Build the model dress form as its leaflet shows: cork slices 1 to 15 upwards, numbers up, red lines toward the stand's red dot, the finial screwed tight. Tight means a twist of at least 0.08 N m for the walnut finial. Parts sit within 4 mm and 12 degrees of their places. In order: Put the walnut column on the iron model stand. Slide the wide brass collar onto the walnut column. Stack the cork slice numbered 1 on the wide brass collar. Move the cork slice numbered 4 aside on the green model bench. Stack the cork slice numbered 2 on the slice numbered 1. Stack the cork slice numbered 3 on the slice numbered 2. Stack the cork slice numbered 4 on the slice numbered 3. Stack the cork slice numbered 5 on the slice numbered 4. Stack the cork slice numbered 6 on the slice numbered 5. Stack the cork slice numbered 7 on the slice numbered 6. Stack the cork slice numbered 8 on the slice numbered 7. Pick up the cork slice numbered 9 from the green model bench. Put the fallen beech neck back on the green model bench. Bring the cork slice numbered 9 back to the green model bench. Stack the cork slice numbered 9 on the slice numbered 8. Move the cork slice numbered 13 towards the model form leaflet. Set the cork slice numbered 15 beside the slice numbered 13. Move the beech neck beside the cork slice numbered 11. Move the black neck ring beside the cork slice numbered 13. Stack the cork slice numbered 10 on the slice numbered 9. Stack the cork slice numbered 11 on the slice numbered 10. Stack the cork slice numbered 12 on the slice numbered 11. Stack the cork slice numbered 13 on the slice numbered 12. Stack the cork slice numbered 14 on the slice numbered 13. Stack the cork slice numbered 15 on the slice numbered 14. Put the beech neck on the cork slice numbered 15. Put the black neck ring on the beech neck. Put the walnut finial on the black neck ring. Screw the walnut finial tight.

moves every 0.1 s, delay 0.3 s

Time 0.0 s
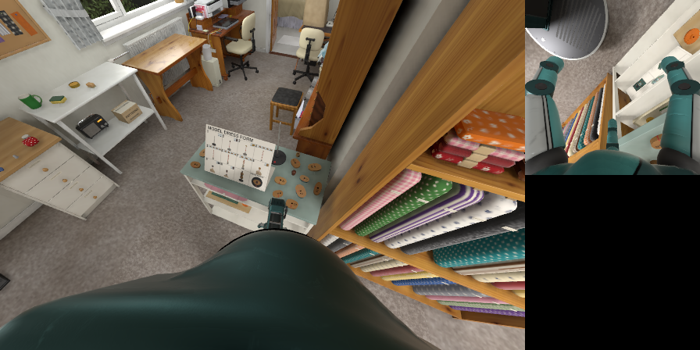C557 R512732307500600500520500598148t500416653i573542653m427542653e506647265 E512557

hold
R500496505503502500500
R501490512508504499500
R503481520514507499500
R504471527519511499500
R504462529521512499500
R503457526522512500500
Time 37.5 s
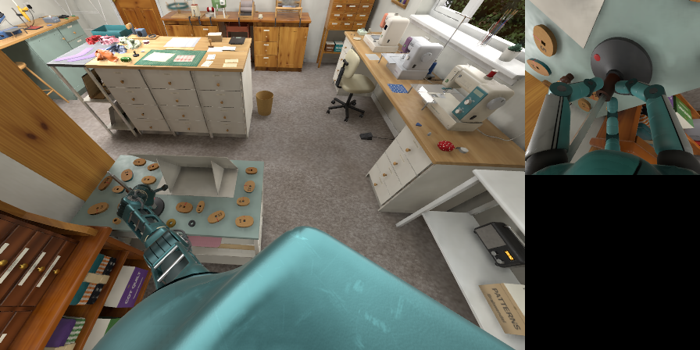C553 R365685345461590519506523403027t500474652i513507650m479512652e440622278 E446553

hold
hold
R500497500t500498499i503501500m498501500
R501494500
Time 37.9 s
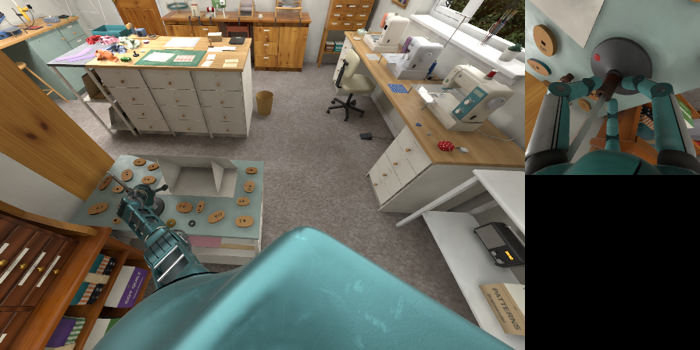C553 R365685345461590519506523403037t500473653i523513652m477513652e440622278 E446553

R503491499t500499500
R507489497
R517483493
R528479488
R524483489
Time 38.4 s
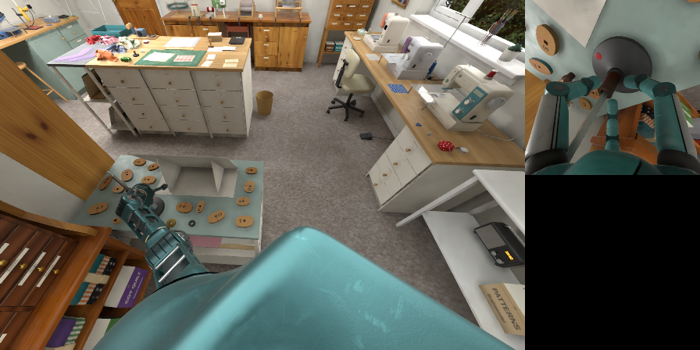C553 R366683345461590519506523403041t500471652i525514652m475514652e441624278 E446553

hold
hold
R499501501
hold
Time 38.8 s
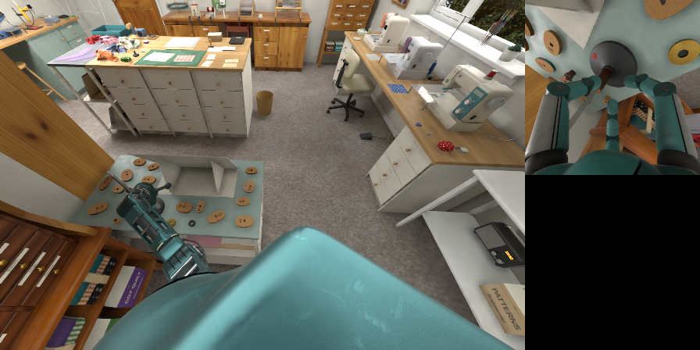C553 R374675341460590519506523403041t500471653i525515652m475514652e450633272 E446553

hold
Rt500495502i504502502m496502502
Rt500480505i517510505m483510505
Rt500465504i533519504m466520504
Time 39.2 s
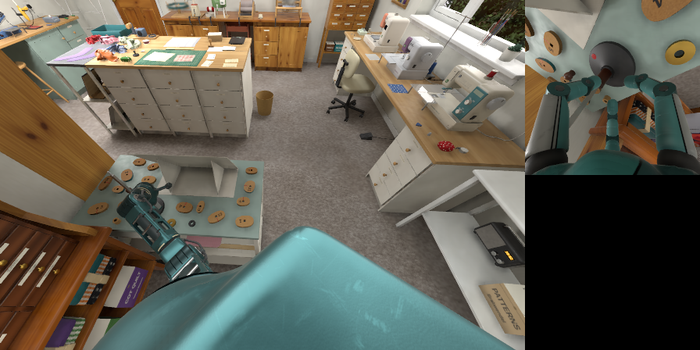C553 R375675341461590519506523403041t500471653i525515652m475514652e450633272 E446553

Rt500457499i540523499m460523499
Rt500466495i531518495m469518495
Rt500480495
hold
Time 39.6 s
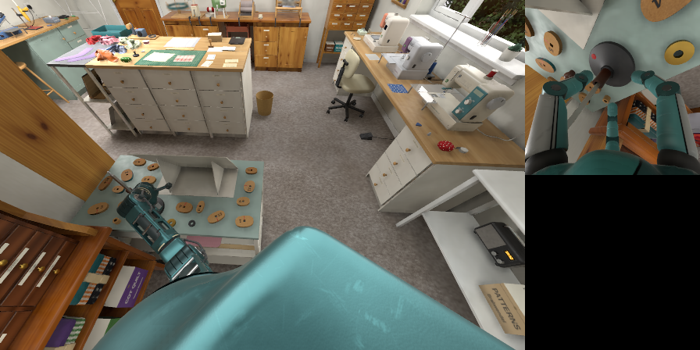C553 R375675341461590519506523403081t500450658i542524658m458524657e450633272 E446553

hold
hold
R510506497499497494500t500502500i499500500m501500500
R521513493498493488500t500512500i494497500m506497500
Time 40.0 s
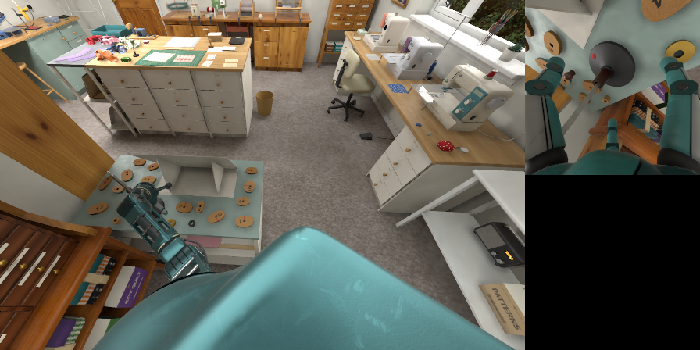C553 R375675341460590519506523403148t500416653i572542653m428542653e450633272 E446553

R532521484496489481500t500513500i490494500m510494500
R538527475494486476500t500510500i491495500m510494500
R534525475493488478500t500506500i491495500m509495500
R526519480493491483500t500505500i491495500m509495500
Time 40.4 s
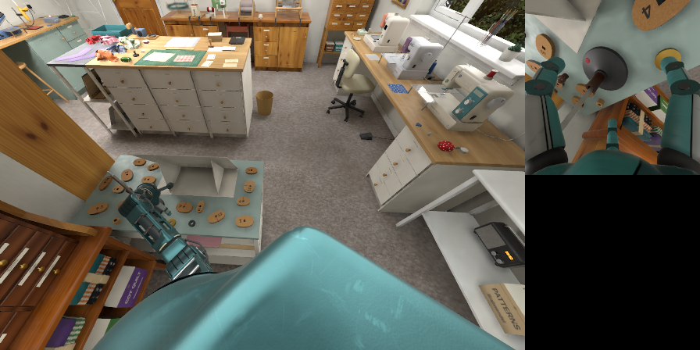C553 R379678340468593516512521403145t500420653i571541653m429541653e451634272 E446553

R516513488494494490500t500504500i491495500m509495500
R509509494496497495500t500505500i491495500m509495500
R504505499t500507500i491495500m510494500
Rt500508500i491495500m510494500
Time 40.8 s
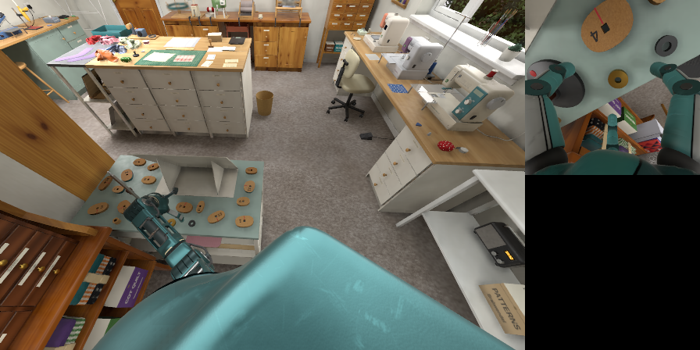C553 R394688330495600504533505406118t500432653i558534653m442533653e454636270 E446553

R500501500t500508500i491495500m510494500
Rt500508500i490494498m510494496
Rt500508500i490494494m510494491
Rt500508500i490494489
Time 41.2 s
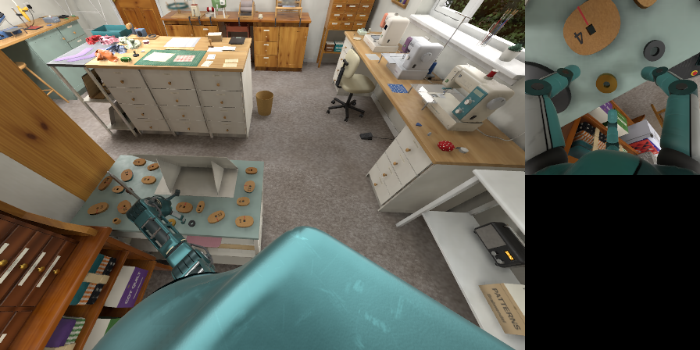C553 R397690328500600500536500407095t500440653i547527653m454527653e454636270 E446553

Rt500510496i495497493m504498493
Rt500512491i497498495m502499496
Rt500509493m502499498
Rt500502503i495497497m505497498
